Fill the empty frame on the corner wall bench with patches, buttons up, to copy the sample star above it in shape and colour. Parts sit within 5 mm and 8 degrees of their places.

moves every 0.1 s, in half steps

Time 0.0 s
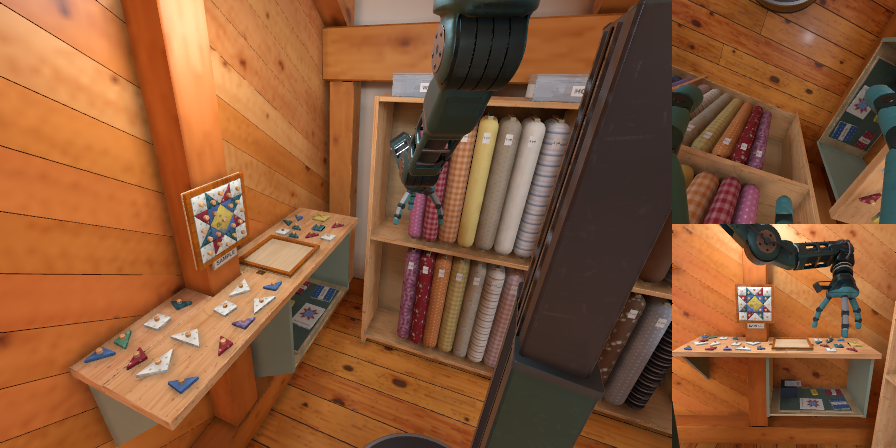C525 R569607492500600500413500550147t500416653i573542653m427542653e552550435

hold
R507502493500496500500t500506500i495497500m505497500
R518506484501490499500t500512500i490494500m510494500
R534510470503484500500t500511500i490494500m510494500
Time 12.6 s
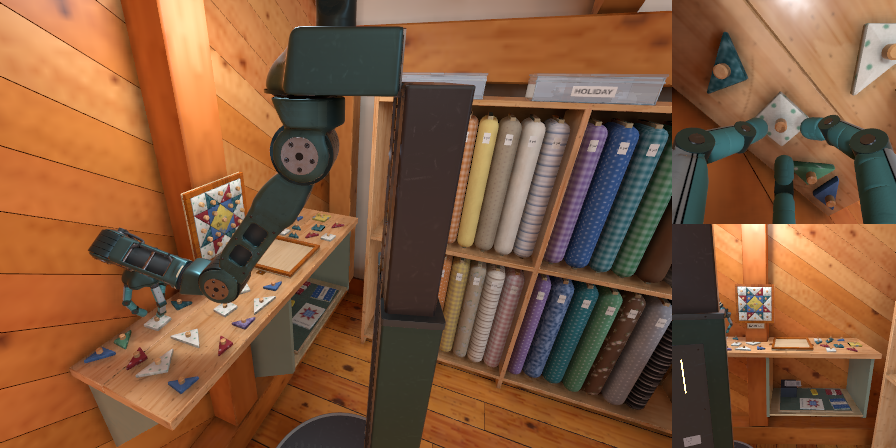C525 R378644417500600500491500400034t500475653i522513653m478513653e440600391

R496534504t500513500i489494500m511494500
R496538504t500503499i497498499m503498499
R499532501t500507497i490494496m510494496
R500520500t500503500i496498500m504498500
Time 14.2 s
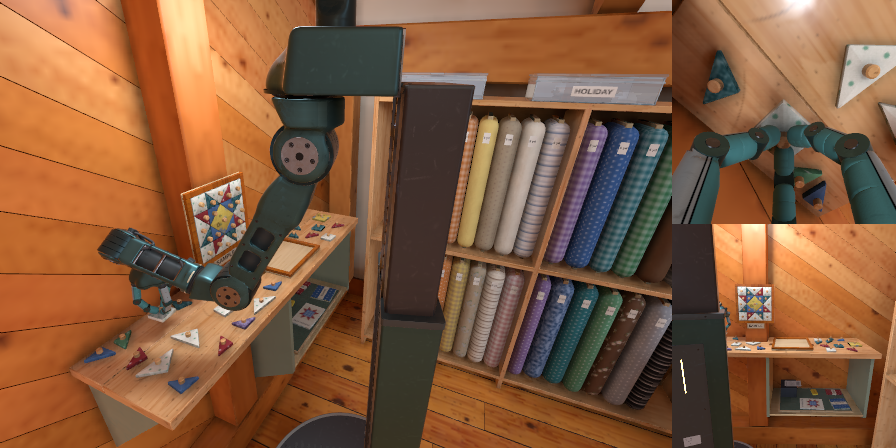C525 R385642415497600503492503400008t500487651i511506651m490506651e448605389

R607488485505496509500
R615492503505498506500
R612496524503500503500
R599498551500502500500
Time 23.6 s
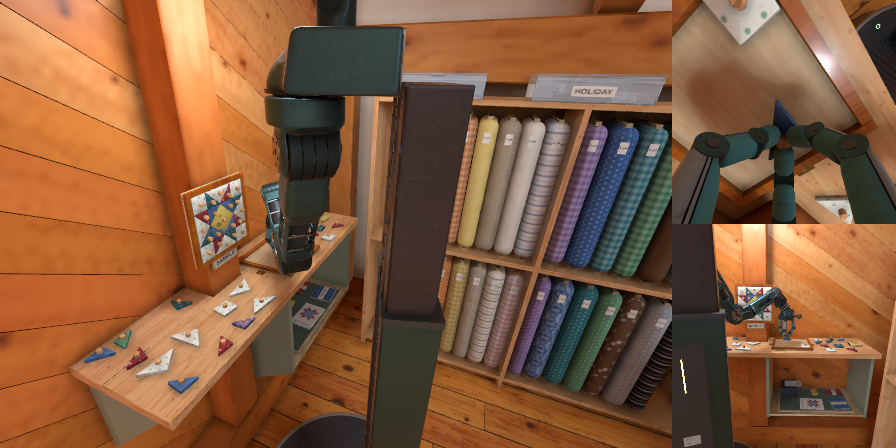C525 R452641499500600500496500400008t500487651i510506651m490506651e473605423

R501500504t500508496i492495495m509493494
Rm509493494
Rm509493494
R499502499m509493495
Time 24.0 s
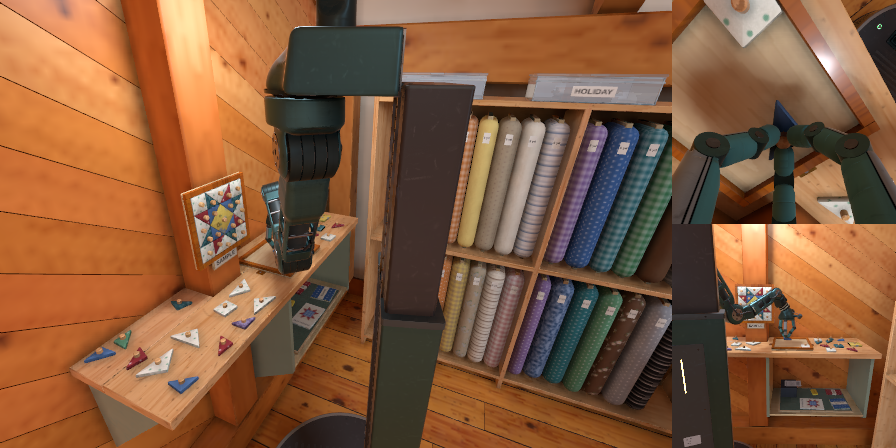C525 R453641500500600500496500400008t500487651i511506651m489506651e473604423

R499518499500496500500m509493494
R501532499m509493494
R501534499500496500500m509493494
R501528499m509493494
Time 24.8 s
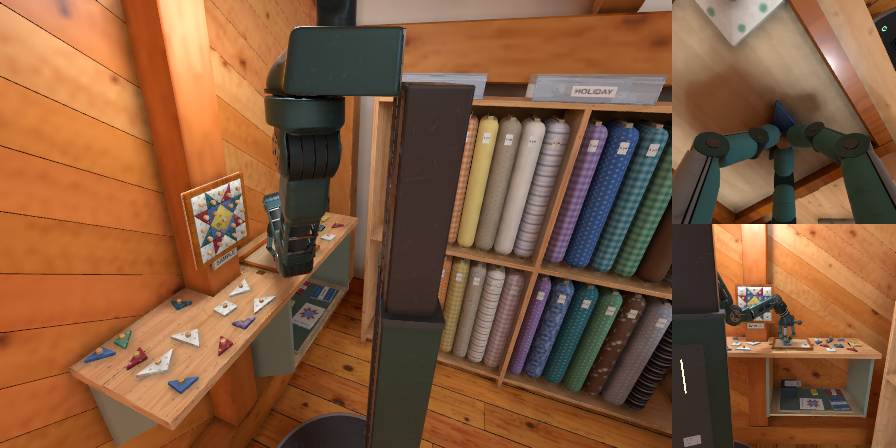C525 R453650499500600500499500400008t500487651i511506651m489506651e474606421

Rm509492494
Ri491494495m510492494
Rt500510495i489493494m511491493
Rt500511494i487493493m513490491
Rt500509495i490494494m510492493
R500502500500502500500t500503499i497498498m504497498
Rt500499500i501500500m499500500
R500500500t500498500i501501500m499501500
Rt500498500i502501500m498501500
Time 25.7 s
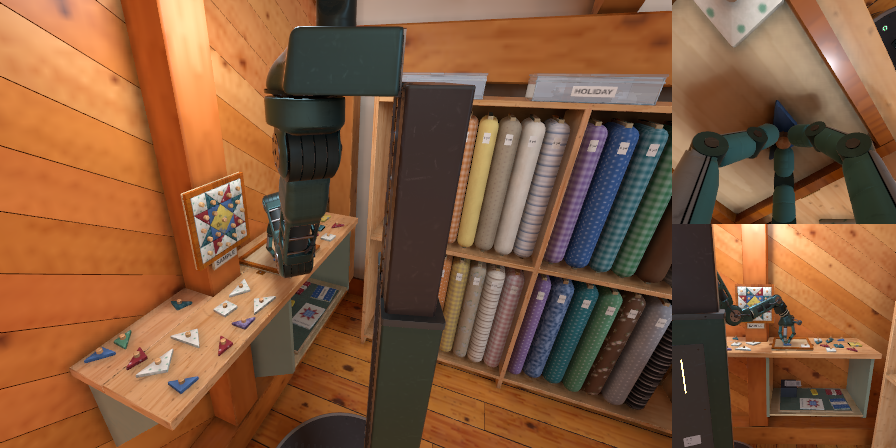C525 R453650499500600501498500400011t500485652i512507651m488507651e474606421

R500498500t500498500i502501500m498501500
R500494500500498500500t500494500i506503500m494503500
R500484500t500491500i509505501m491505501
R500472497
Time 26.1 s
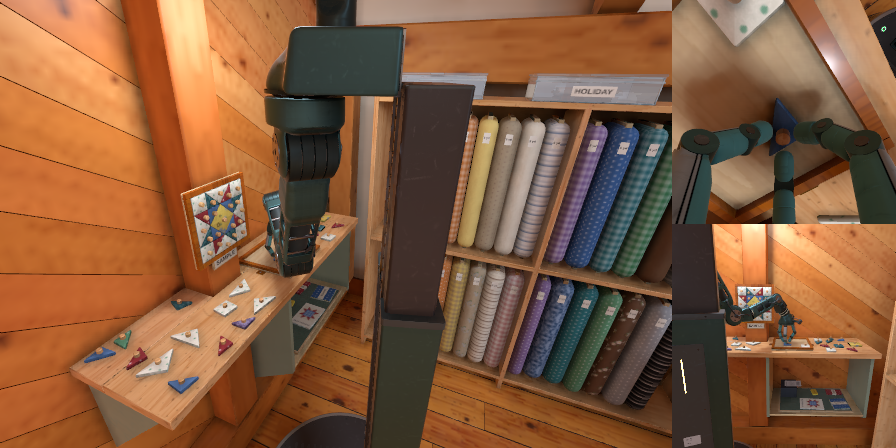C525 R453648499500600500499500400026t500478652i518510651m482511651e474606421

R496466490t500495501
R493466480i503502501
R487472458500500503500m499501501
R480480438
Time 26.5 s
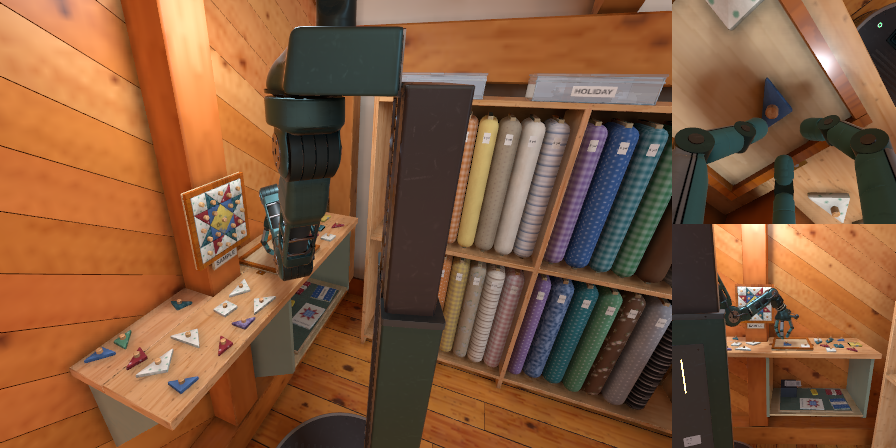C525 R451641493498600501499501400034t500474653i522513652m478513652e474607419

R473488415501500504500
R467490399503502503500
R463494391503500503500
R458496393501500504500
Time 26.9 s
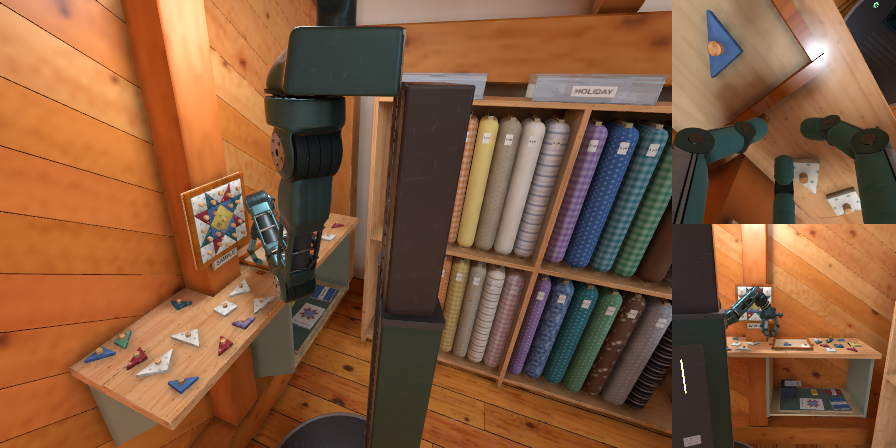C525 R443639472496600504499504400034t500474653i522513652m478513653e476612404

R454500394500500506500
R453502395500500506500
R451502396501498504500
R451502396501498504500
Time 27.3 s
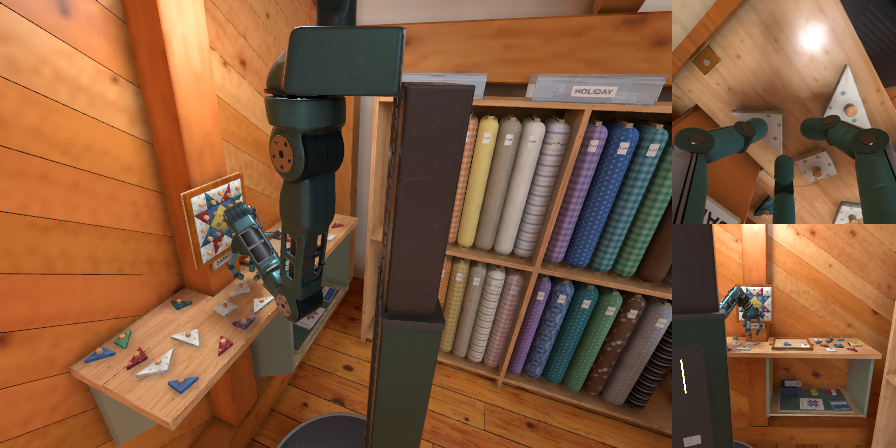C525 R433639451493600505499505400034t500474653i522513652m478513653e480614392

R450502398501498504500
R447502398500498506500
R441502403
R435504408500498503500
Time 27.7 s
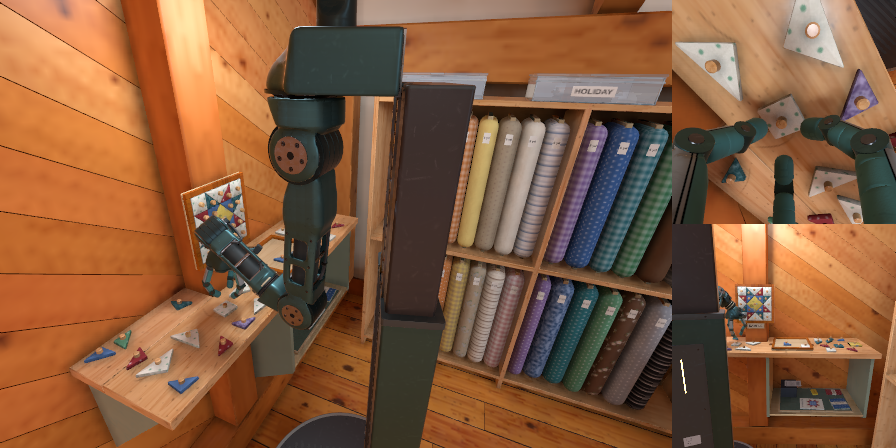C525 R422639430490599507500507400034t500474653i522513652m478513653e482614387

R428504412500498503500
R422502414500496503500
R413500422500496503500
R408500432500496503500
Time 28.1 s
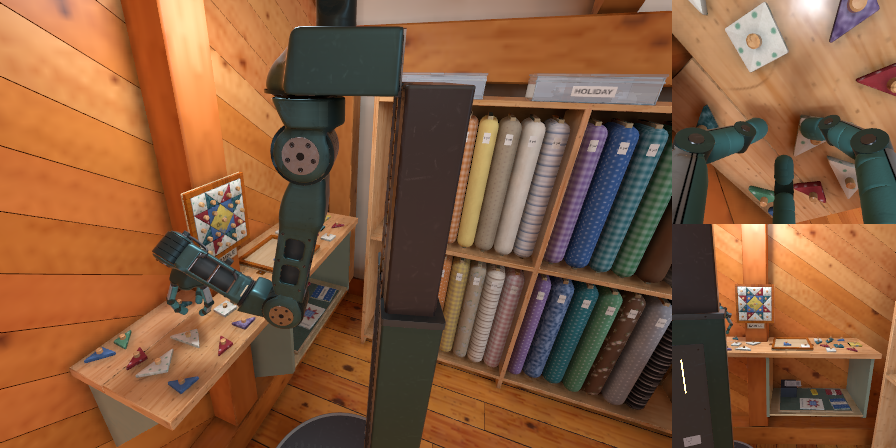C525 R405640413488599508502508400034t500474653i522513652m478513653e473614386

R402500440500496503500
R400500444499496501500
R398502448499496501500
R398502448500496503500
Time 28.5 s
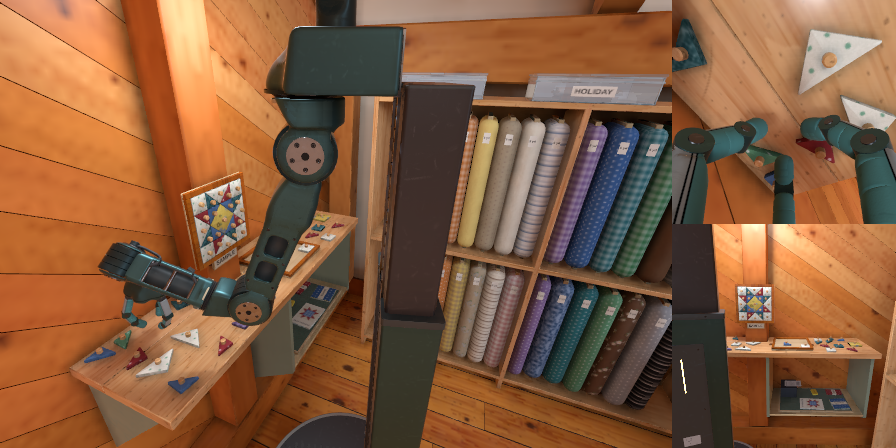C525 R384640401487599508504508400034t500474653i522513652m478513653e456609383

R397506450501496504500
R399508453500496503500
R412512458500496503500
R427510466500496503500
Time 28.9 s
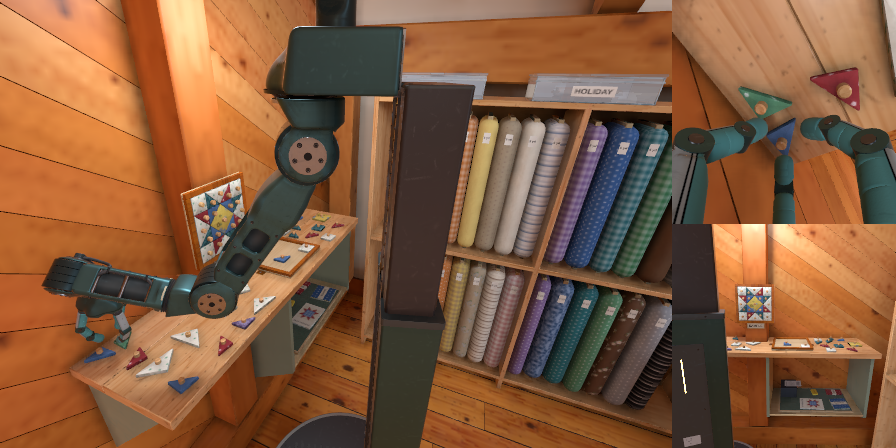C525 R364642392486599508507509401034t500474653i522513652m478513653e440600379

R449508476500496503500
R468504485
R485502492
hold
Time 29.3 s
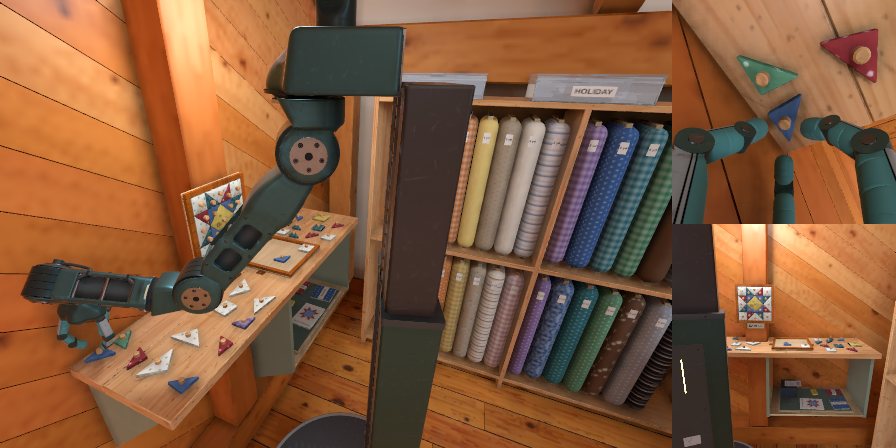C525 R358643389485599508508509401034t500474653i522513652m478513653e433595377

R500500500
hold
R500504500t500503500i498499500m503498500
R496524501t500509500i493496500m508496500
R493542501t500512500i490494500m511494500
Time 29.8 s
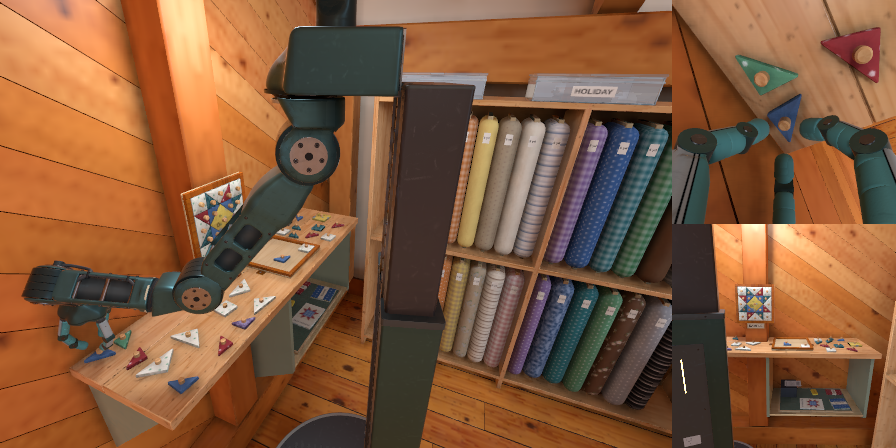C525 R358644389484598508508509401032t500476653i522512652m479512653e433595377

R494544502t500508500i490494500m507496500
R496532501t500504498i495497498m506497497
R499518501t500502500i498499500m503499500
R499510501t500503499i498499499m504498498
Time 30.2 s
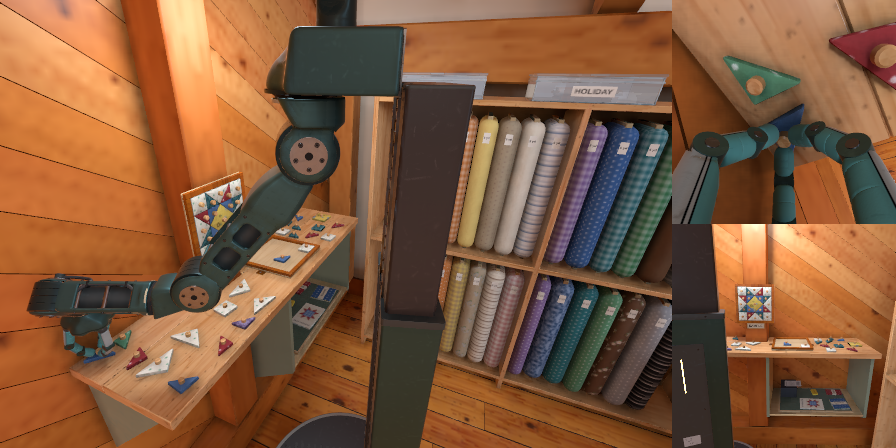C525 R357651389484598508508509401011t500486652i511507651m488507652e432594377

R499510501t500508497i492495496m510494495
Rt500513493i485491492m516491490
R500508500t500513493i484491491m517490489
R500504500i485491492
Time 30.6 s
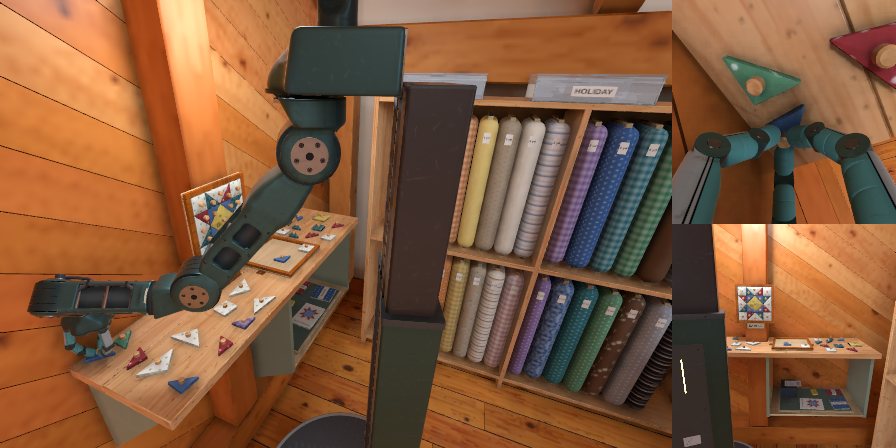C525 R357652389484598508508509401008t500487652i510506650m489506651e432594377

R500494500
R503480500
R515462505500502500500
R530454513500504503500
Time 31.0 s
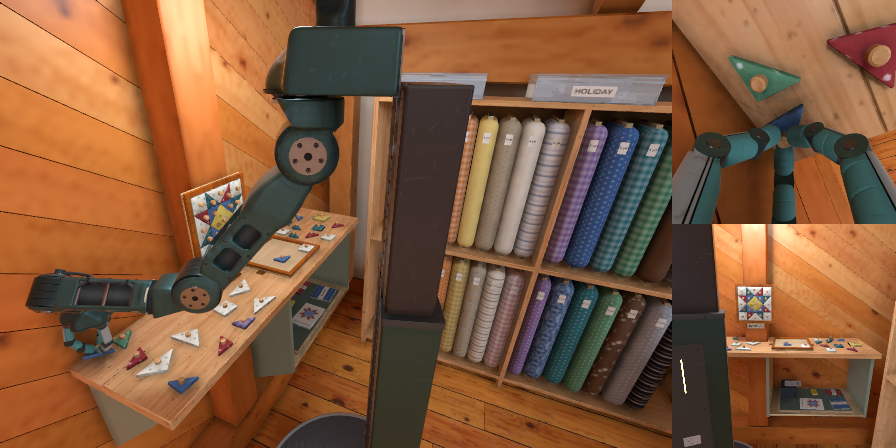C525 R358648389484598508508509401008t500487652i510506651m489506651e434596377

R547462526500508503500
R560476535500512503500
R576484547501518504500
R590488557500520506500
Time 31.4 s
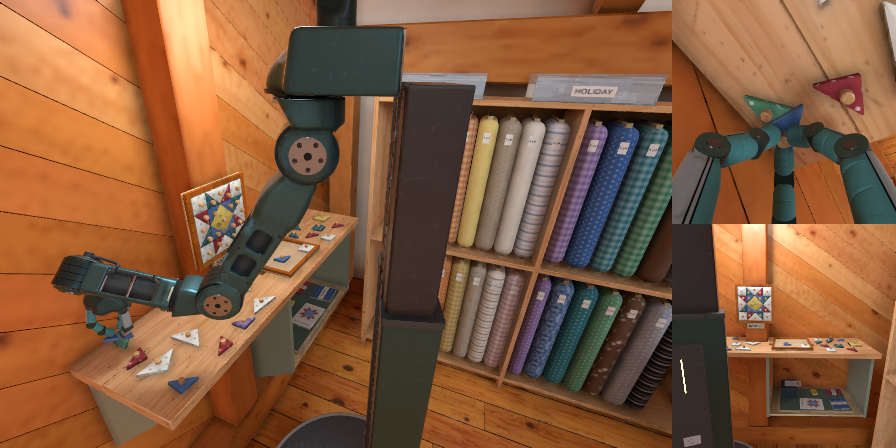C525 R370641396482598509499509400008t500487652i510506651m489506651e444603380

R597490561500520506500
R599494564500522506500
R598498563501522504500
R597500561500522503500
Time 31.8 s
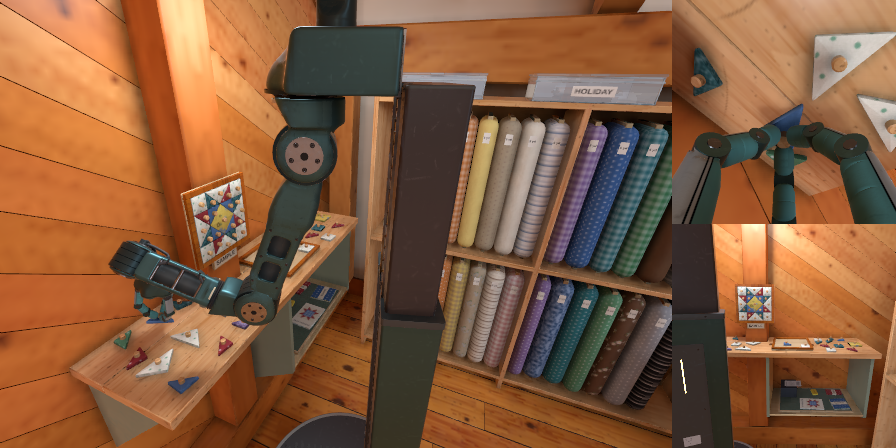C525 R390640409479597512483508402008t500487652i510506651m489506651e461610385

R598500563500522503500
R597500564498524504500
R595500565500526503500
R594500567499526501500
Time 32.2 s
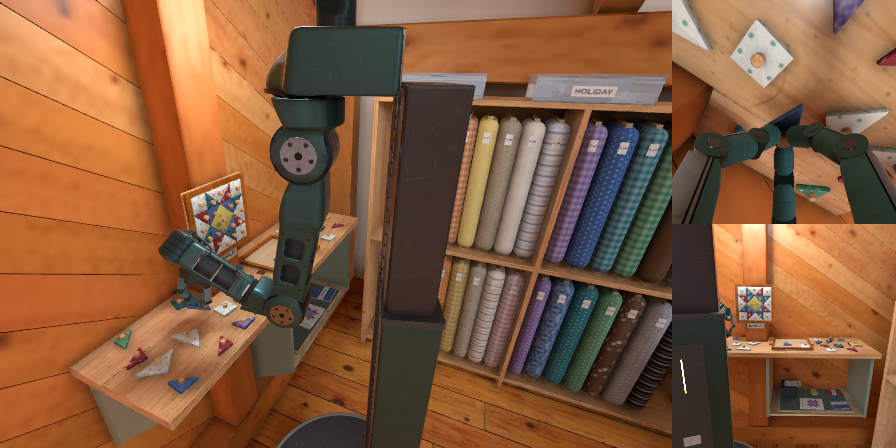C525 R411640423478596514467506406008t500487652i510506651m489506651e476614387

R589498571499528501500
R585498575497532500500
R577498584496534498500
R568500592496534498500
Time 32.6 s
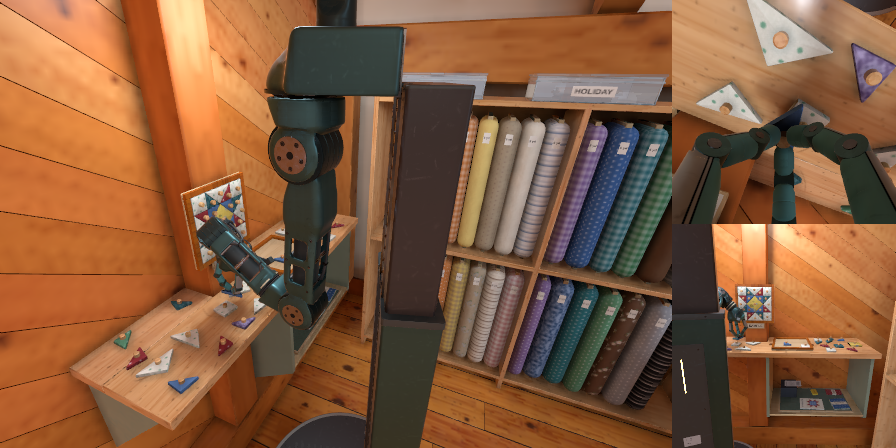C525 R429639438480597516447503415008t500487652i510506651m489506651e483614387

R559498597496536498500
R556498600496536498500
R553498602496536498500
R555498604496536498500
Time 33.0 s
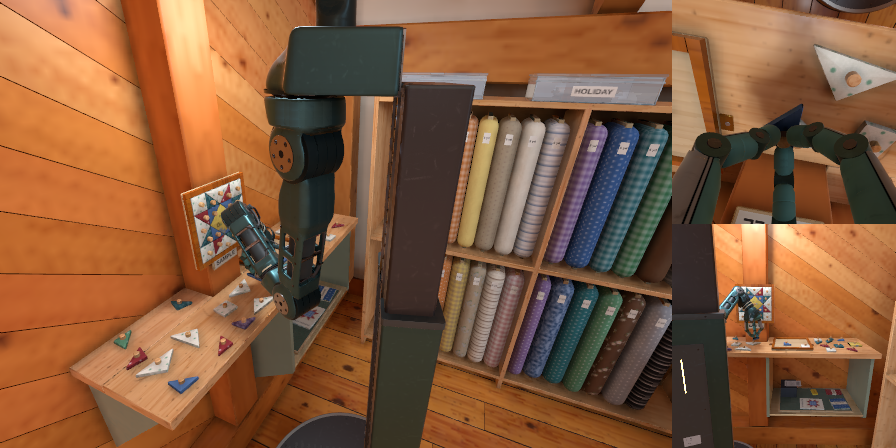C525 R441639459484597516427500431008t500487652i510506651m489506651e478614395

R553496605496536498500
R553496605494536500500
R552496604494536500500
R552496607496536498500
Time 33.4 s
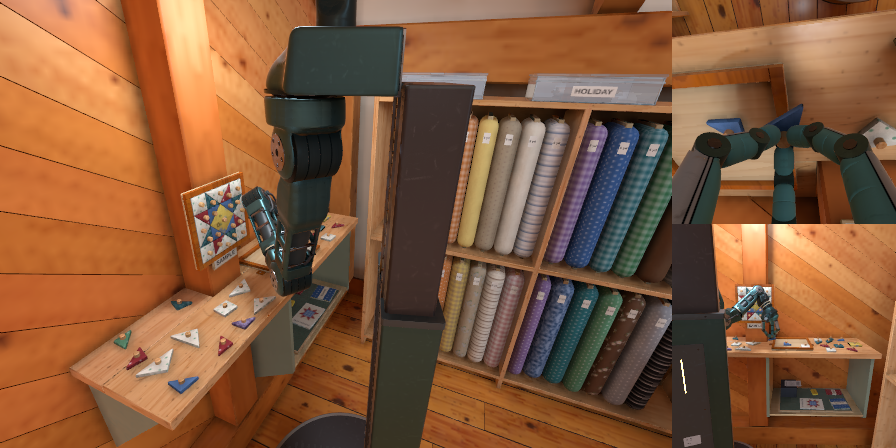C525 R453639480488598515412497452008t500487652i510506651m489506651e473609411

R546498606496536498500
R540500606497538497500t500513493i485491491m516491491
R525504601499538493500
R510508593499538490500
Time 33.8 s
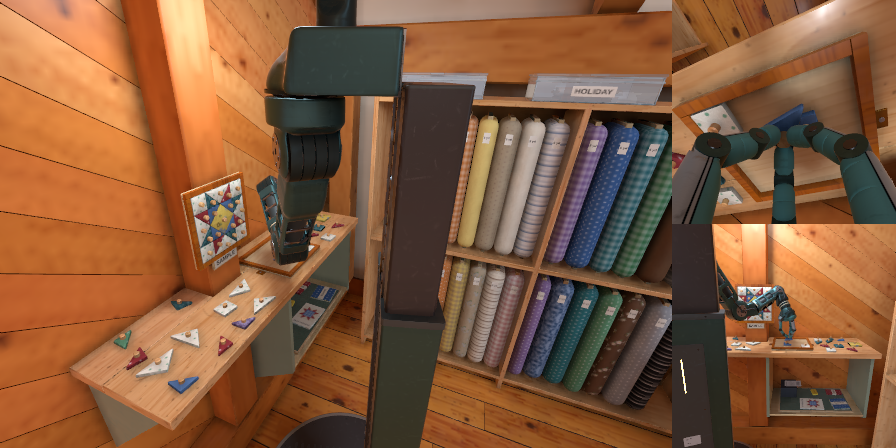C525 R462639502494599514403498478008t500487652i510506651m489506652e470599430

R493510570501532486500
R483508550502526485500
R480506529504516489500
R486502515505510493500
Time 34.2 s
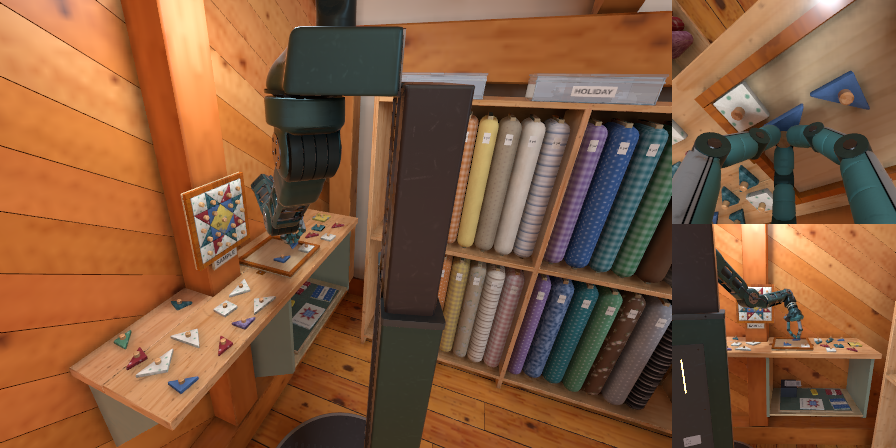C525 R460641513505599514400506496008t500487652i510506651m489506652e463587443

hold
R499498501
hold
hold
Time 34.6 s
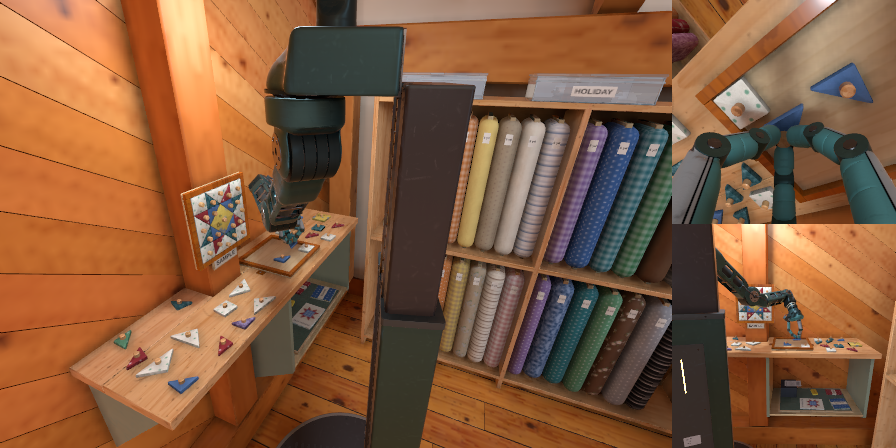C525 R459641515508598516400508499008t500487652i510506651m489506652e462585444

R499516499
R499532499
R499536499
R499528499
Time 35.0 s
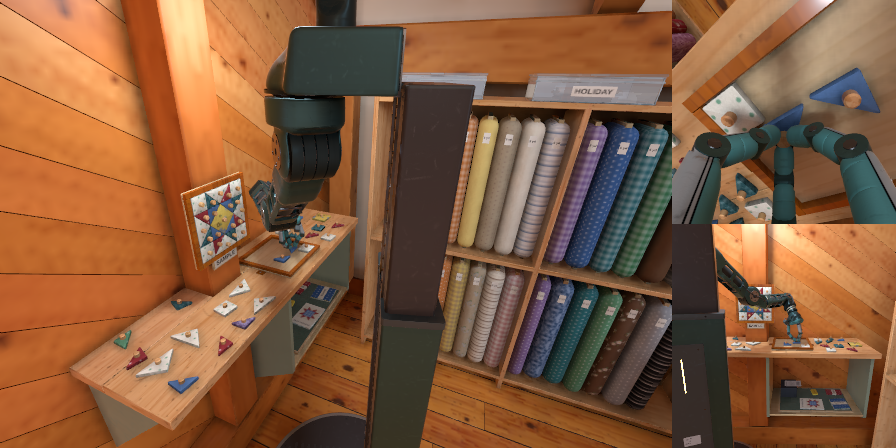C525 R459647514508598516400508499008t500487652i510506651m489506652e462585444

R499520499
R499512499
R500508500
R500506500
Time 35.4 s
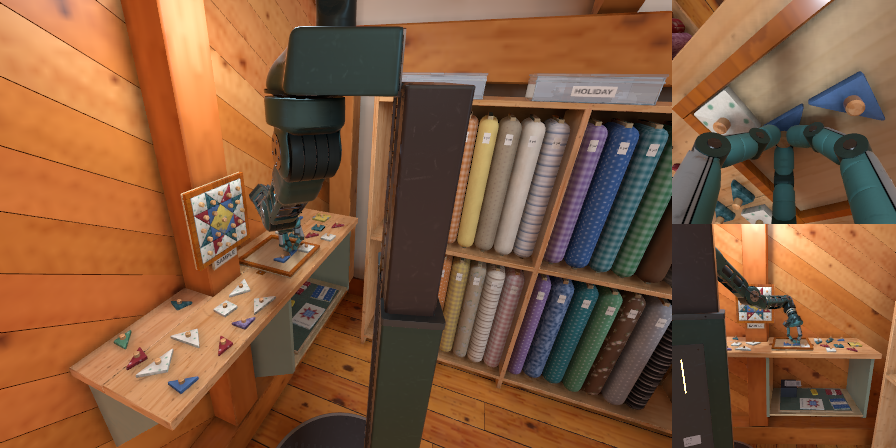C525 R459649514508598516400508499008t500487652i510506651m489506652e462585445

hold
R501504499
hold
hold
